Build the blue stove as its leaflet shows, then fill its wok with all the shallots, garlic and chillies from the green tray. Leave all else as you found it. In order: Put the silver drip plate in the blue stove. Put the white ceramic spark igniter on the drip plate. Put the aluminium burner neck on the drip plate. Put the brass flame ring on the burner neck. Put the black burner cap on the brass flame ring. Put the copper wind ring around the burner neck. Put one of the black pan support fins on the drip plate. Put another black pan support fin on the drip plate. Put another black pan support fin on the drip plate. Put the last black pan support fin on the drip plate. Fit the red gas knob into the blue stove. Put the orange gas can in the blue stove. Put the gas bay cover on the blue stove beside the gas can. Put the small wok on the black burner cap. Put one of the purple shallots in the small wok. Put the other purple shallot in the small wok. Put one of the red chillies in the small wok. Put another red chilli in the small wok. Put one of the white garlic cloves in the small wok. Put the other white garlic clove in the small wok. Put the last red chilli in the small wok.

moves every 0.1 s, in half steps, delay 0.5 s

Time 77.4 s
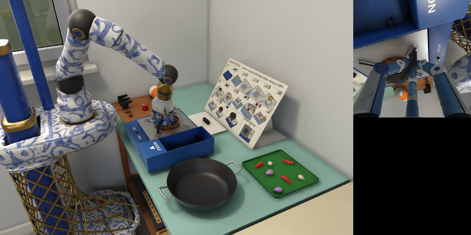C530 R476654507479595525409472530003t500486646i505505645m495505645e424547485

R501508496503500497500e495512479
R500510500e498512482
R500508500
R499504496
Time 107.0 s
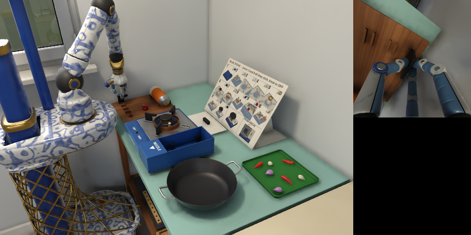C530 R414672619494599514459485590005t500484647i507504646m494504646e423544563

R550458441500570513500
R553458438500572513500
R553460438500572513500
R553464440499572515500
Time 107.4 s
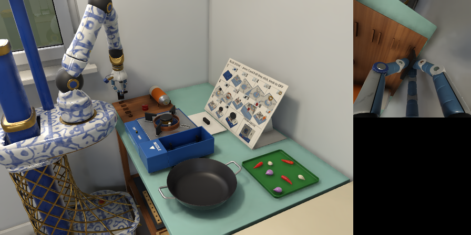C530 R416664616493599515468484593003t500485646i506504646m495504646e421539555

R553468438497572514500
R555470439497570514500
R556474437499570516500
R556478435499572516500
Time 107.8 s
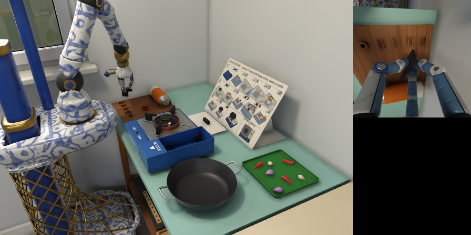C530 R426655604493598519517483597003t500485646i506504646m495504646e416533541

R556484435499572516500
R557488433499570516500
R559492434499570516500
R560496432499570516500
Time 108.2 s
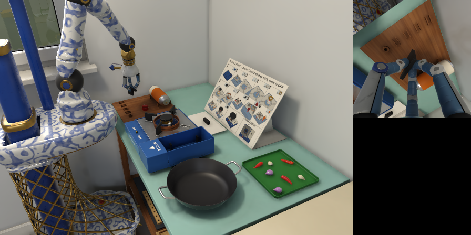C530 R437648591494597522565487575003t500485646i506504646m495504646e408528532

R557500433499570516500
R560500432500570519500
R560500432500570519500
R560500432500570519500e528510474
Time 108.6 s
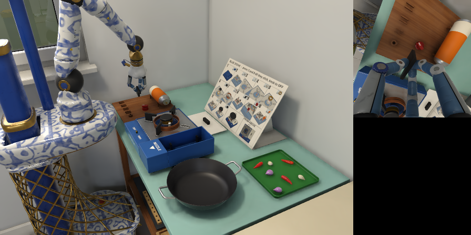C530 R451644576494597525596499526003t500485646i506504646m495504646e406528528

R557500433498570518500e530512474
R560500432499570521500
R560498432501570522500
R560500432501570522500
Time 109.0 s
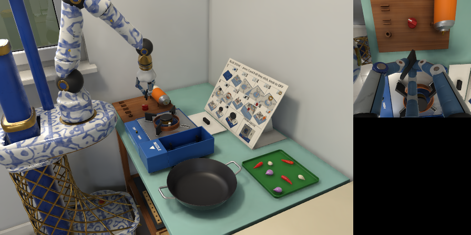C530 R461644563494596528598511482003t500485646i506504646m495504646e409529525

R560500432500568523500
R560500432500568523500
R560500432500568523500
R560500432500570523500
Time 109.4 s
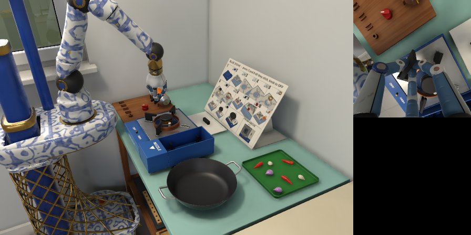C530 R474644549495595531574524437003t500485646i506504646m495504646e416531519

R559502434500568523500
R552516442499564521500
R542534453500556519500
R524546472501536511500
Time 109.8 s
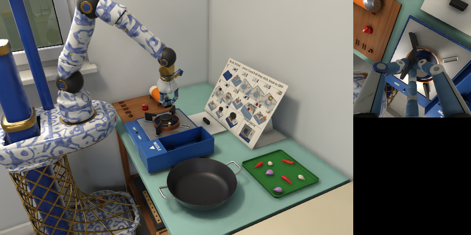C530 R486644534495594535529534411003t500485646i506504646m495504646e425536515

R508548488501516504500
R498530499
hold
hold
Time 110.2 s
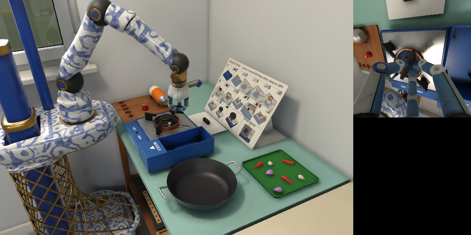C530 R498646520497593537478536409003t500485646i506504646m495504646e434542511

R500498500
R500500500
R500504500498502499500
R498508499496502501500
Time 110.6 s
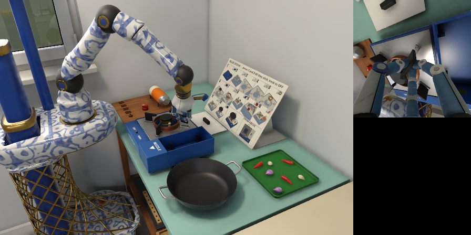C530 R501654517497592538461534415003t500485646i506504646m495504646e440547509

R498510499496502501500
R500510500
R500510500
R503508499
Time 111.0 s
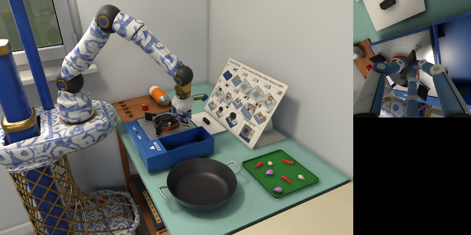C530 R501655517498592538461534415003t500485646i506504646m495504646e440547509

R504504495
R505502493
R505502493
R503500497492500499500
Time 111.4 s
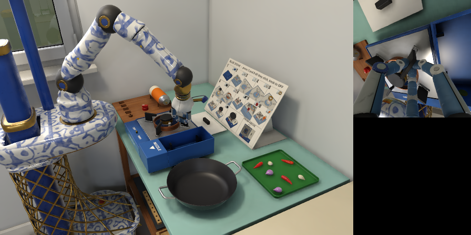C530 R501657517498593536460532414003t500485646i506504646m495504646e440548510

R501498503484498499500
R501500511477498498500
R500502513473498497500
R499502515472498497500
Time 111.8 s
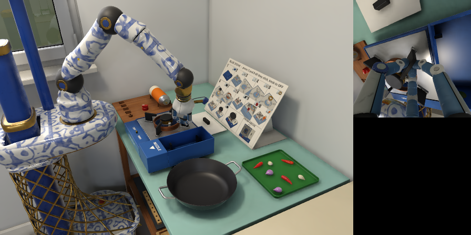C530 R502658516498593536460532414003t500485646i506504646m495504646e441549509

R497502514472498497500
R497504514473498497500
R497504514475498498500
R500502513477500498500
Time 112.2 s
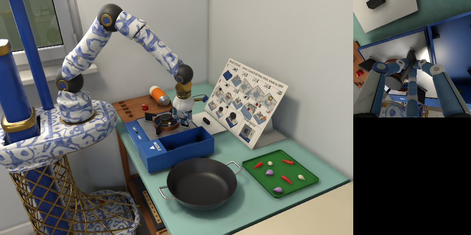C530 R502658517498597525461522411003t500485646i506504646m495504646e441547514

hold
hold
Rt500512494m513491490
Rt500506498i493496496m507496496
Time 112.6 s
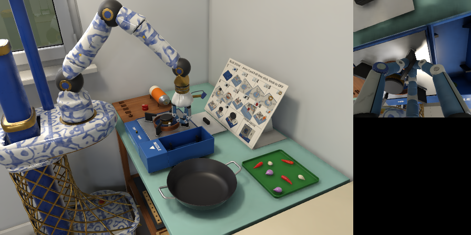C530 R502659519501600506463506407003t500485646i506504646m495504646e439545524

Rt500499500i500500501m500500501
Ri501501500m499501500
Rt500499499i501501499m499501499
Rt500499499i502501499m498501499
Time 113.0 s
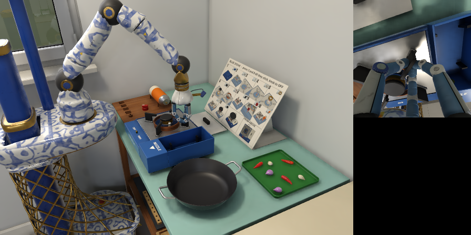C530 R502659520501600498462499407003t500485646i506504646m495504646e439544529

R497496501500498500500t500497500i503501500m497501500
R495474507500496500500t500491500i510505500m490505500
R486454521500490500500t500496500i506503500m493503500e469476498
R462456555500474500500t500494500i509505500m490505500
R435472590499456502500t500491500i511506501m489506501
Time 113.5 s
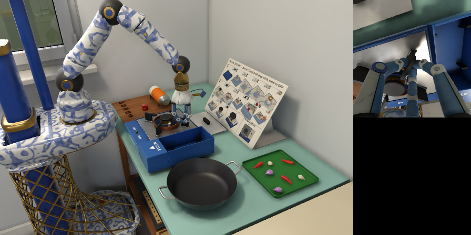C530 R502659520501600498462499407008t500483646i507505646m493505646e439545529

R421482612499444502500i511506501m490506501
R418486615501442503500t500496501
R416492615501442503500t500501500
R415498617501440504500t500502500
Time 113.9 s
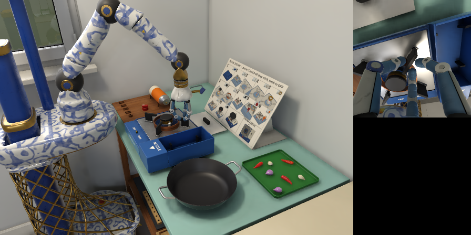C530 R500654522501600498466499406022t500476646i514508646m486509646e435542529

R415508617501440504500m499500500
R418518615501440503500
R421536612501440503500
R425554605501440503500
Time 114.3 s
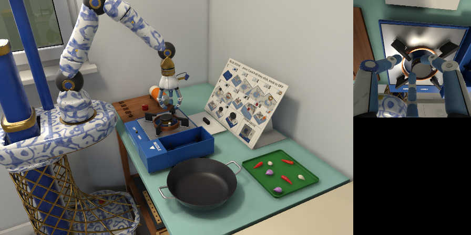C530 R486650543502600498501498400044t500468646i525514647m475515647e423535534

R431568595503442503500
R438572587503448503500e535532552
R452558564504460501500
R469540542502474501500
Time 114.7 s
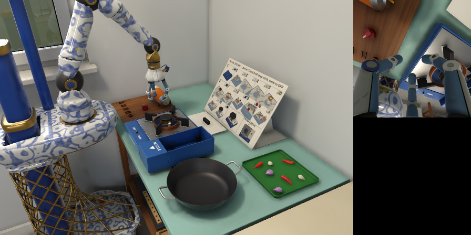C530 R468651567501600498543498410045t500470647i526515647m474515647e416532540

R484518522502486501500
hold
hold
R501500498
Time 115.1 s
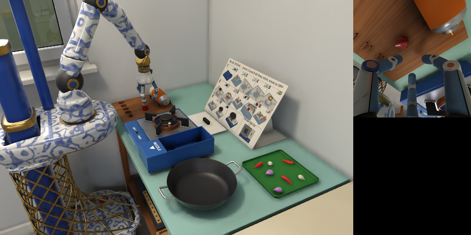C530 R454664588500600499576499435045t500470647i526515647m474515647e420537551

R502504501
R504520501
R506536502503502499500t500503500i497498500m503499500
R506542502t500505500i495497500m505497500
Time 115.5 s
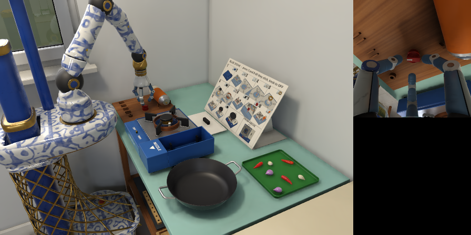C530 R450669594500600499584500445045t500470647i526515647m474515647e423540556

R502538501t500505500
R500522500t500505500i495497500m505497500
Rt500505500i495497500m505497500
Rt500502500i495497500m501500500
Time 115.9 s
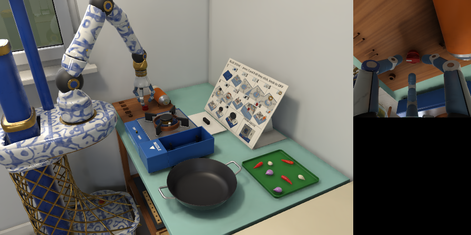C530 R450671594500600500584500445045t500470647i526515647m474515647e424541556

R500500500t500502499i497498498m503498498
Rt500507497i491495495m510494495
Rt500510496i488493494m513492494
hold
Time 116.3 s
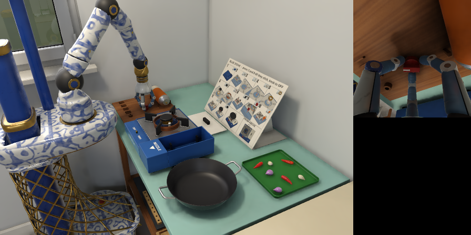C530 R451678594500600500583500444034t500475647i521512647m479512647e427545560

Ri489494495
R501496498
R500474494500502500500
R500448483500508500500
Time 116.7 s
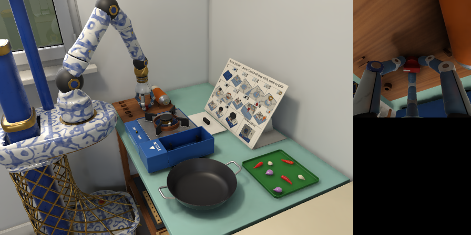C530 R451678594500600501583500444030t500477647i519511646m480512646e427545560

R497426454500522500500
R497414423500536500500t500510496i489493495
R494412401500546500500t500511495i487492494m514492493
R494418390497548501500t500513495i486492493m516491493
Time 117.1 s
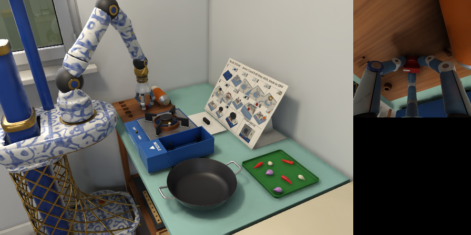C530 R451678594500600501583500444029t500477646i519511646m480511646e427545560

R495436380497550501500i485491493m517490492
R495456369499550502500t500513495
R492478364499550502500
R493494360497550501500
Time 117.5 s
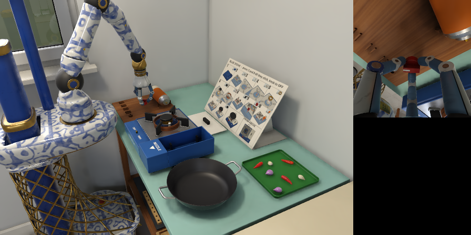C530 R450664585501600501574500433029t500477646i519511646m480511646e418535549

R493510360497548501500
R495520363497546501500
R496528370497544501500
R499534381497542503500
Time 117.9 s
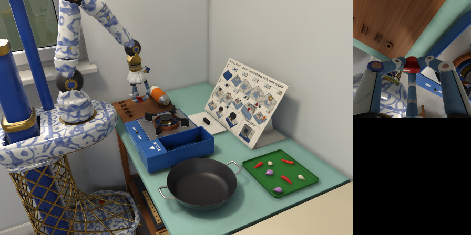C530 R449651561501600501546501411028t500478646i519511646m481511646e401527533

R502534414496530501500
R502530450496516501500
R501520479496506499500
hold
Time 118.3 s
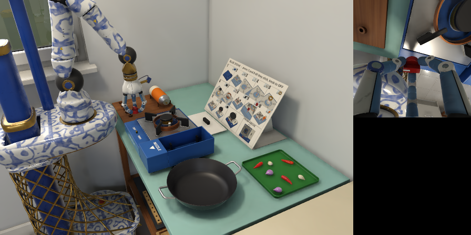C530 R447652532501600502514502401028t500478646i519511646m481511646e395526526

R501500498498502499500
hold
hold
hold
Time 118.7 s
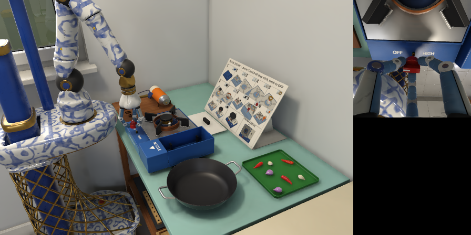C530 R447658514500600501492501400028t500478646i519511646m481511646e404527524

hold
hold
R498500499
hold
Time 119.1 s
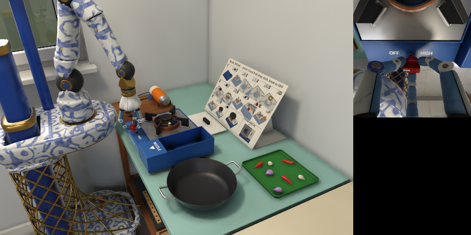C530 R447659513501600500490500400028t500478646i519511646m481511646e405527524

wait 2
R508508507502494501500t500520490i476486485m524485485
R514516513504490501500t500527485i468482477m532480477
R513520511504492501500t500525486i471483479m530482479
R503516503t500519490i478486486m525486485
R500508500i479486487
